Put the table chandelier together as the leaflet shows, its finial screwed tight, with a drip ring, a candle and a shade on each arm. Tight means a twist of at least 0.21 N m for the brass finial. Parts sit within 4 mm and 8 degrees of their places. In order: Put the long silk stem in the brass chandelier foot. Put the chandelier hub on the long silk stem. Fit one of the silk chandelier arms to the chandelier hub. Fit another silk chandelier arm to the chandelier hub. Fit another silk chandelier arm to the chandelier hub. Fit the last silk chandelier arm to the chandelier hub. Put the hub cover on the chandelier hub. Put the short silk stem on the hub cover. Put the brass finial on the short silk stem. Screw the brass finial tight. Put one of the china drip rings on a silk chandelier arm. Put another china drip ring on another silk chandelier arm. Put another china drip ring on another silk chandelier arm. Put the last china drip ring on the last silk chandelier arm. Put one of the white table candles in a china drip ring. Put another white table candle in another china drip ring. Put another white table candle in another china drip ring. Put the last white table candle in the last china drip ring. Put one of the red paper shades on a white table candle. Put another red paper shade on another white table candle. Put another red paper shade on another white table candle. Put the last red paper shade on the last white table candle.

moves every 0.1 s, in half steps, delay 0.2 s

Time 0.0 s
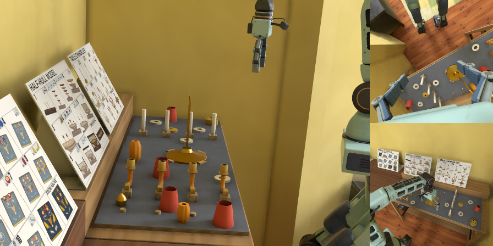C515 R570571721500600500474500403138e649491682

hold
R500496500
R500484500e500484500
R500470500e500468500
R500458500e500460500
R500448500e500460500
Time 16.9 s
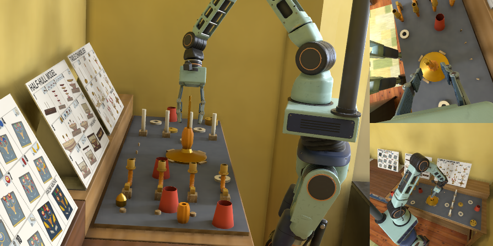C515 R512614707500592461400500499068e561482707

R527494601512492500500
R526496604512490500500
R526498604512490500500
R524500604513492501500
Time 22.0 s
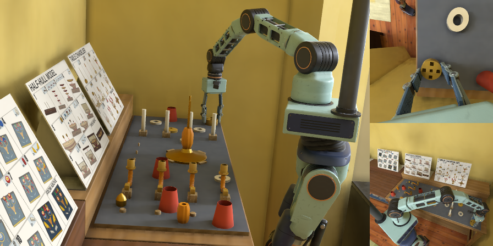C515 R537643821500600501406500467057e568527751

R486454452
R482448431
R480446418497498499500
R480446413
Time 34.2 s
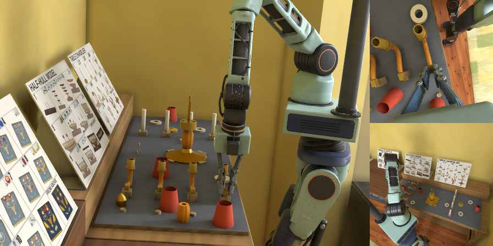C515 R539639601500599515600500501013e549496637

hold
R500488500
R500476500
R500464500
R500460504
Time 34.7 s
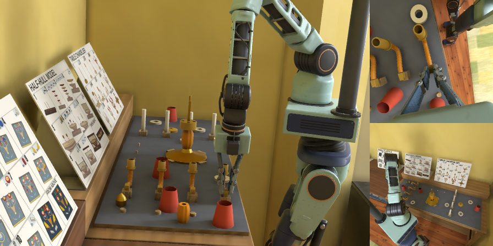C515 R539637601499599515600500501013e549494638

R496460524500502500500
R494464546502508499500
R493466566501518497500
R490466580502526499500
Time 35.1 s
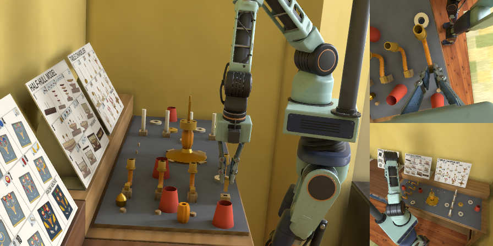C515 R538629604499599515600501500013e553487645

R491468582502532499500
R492472576503534498500
R491474575503536498500
R491476575502536499500
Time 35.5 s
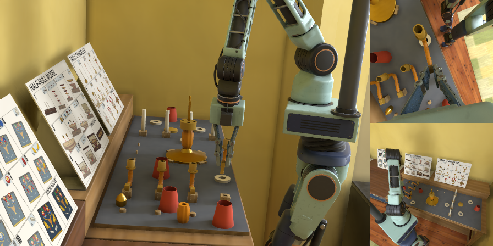C515 R536622621503599515598500479013e557480657

R492476576502536499500
R491476575504536500500
R490478573503536498500
R491478575502536499500
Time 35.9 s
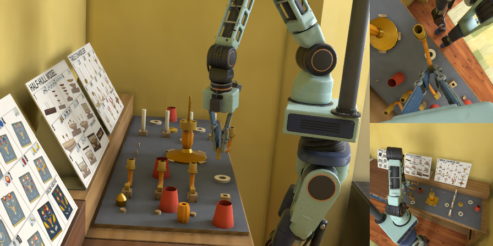C515 R534616638508599514588500453013e562475666

R491478575502534499500
R491478575502534499500
R491478575503536498500
R492480576503536498500
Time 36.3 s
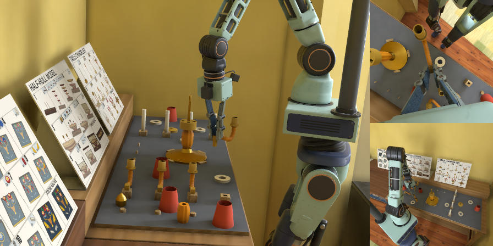C515 R531611654513598513573500431013e567471674

R491480575502534499500
R491480575502534499500
R491482575502536499500
R491482575502536499500
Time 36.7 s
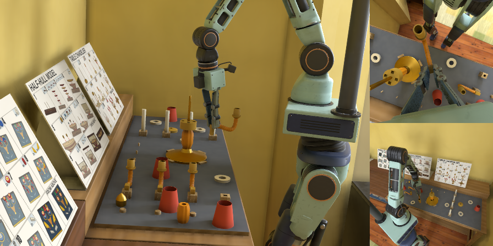C515 R529607671517598509551500414013e571470680

R491482575502534499500
R490484577502534499500
R490486580501536497500
R489486583501534497500e495508537
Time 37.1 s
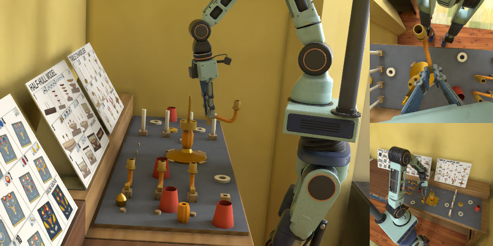C515 R526603687520598505526500404013e572470686

R490488580502526499500
R492492576502518499500
R493500556
R495508534502502499500
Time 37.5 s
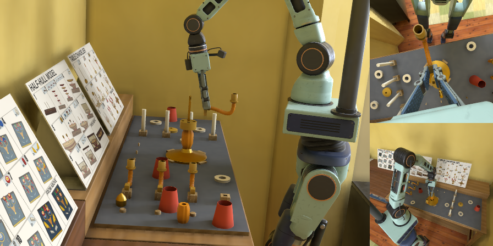C515 R524600705522598500503499400013e571471693

R499506513
R499502503
R500500500501500502500
hold
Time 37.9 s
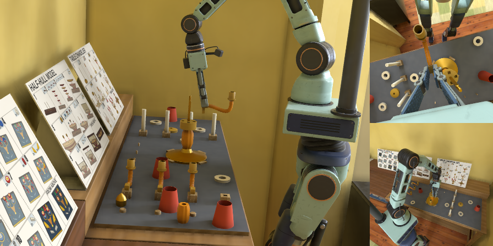C515 R523601712522597500501500400013e569473695

hold
R495502492
R490504480
R482506469498500501500
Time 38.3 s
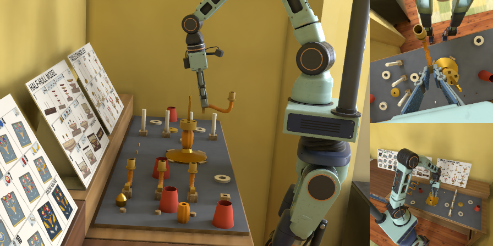C515 R523601712522598500501500400013e569473694

R476506458
R472508456498500501500
R474508455497500502500
R481506467
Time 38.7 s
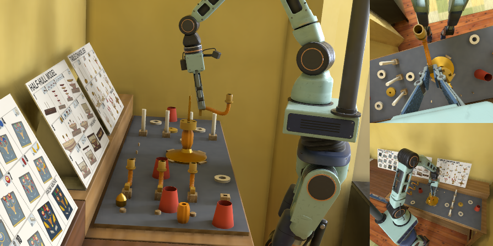C515 R519602704521598500501499400013e566474693

R486504478499500503500
R494506490
R498508497
R500510500
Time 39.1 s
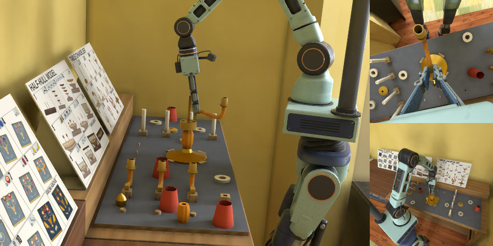C515 R515604698520598499501498400013e564475691

R500510500
R500510500
R500510500
hold
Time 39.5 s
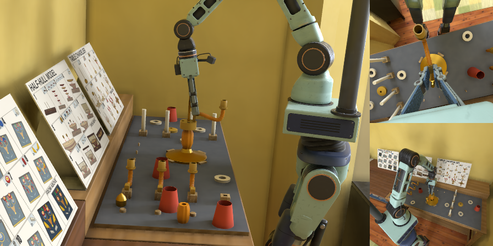C515 R515606697520598498501498400013e563475692

hold
hold
R498504501
R498510501
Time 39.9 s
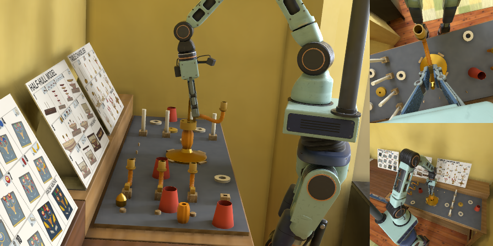C515 R515607697520598498501498400013e562476692

R498514501
R500516500
R499514498
R497512499
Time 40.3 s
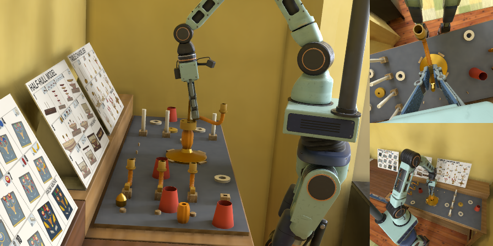C515 R515610698520598498501498400013e561477693

hold
R498502501
hold
hold
R498502501500500500517
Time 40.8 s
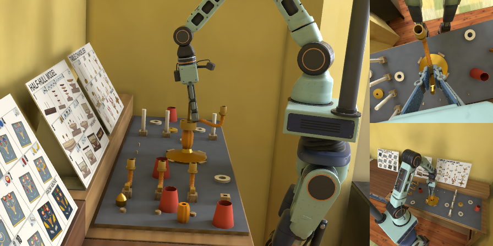C515 R515611697520598498501498400013e560478693

hold
hold
hold
hold
hold
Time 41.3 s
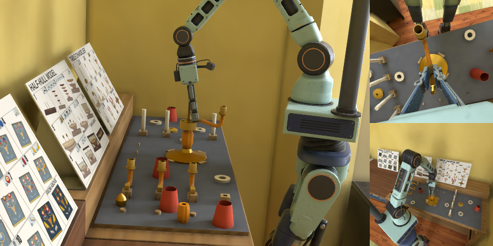C515 R515611698520598498501498400014e560478693

R502500499
hold
hold
hold
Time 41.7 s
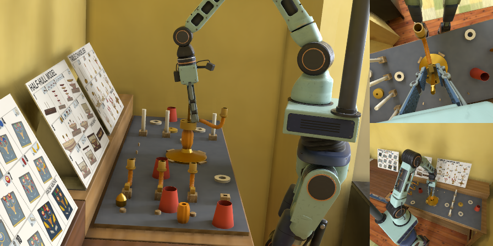C515 R515611697520598498501498400030e560478693

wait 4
R502486499
R502470499
R500444500
R500422500
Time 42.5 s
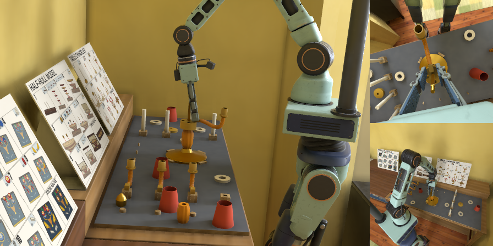C515 R515608697520598498501498400030e562476692

R500412500
R501418494500502500508
R499438469500506500500
R498460442499512498500
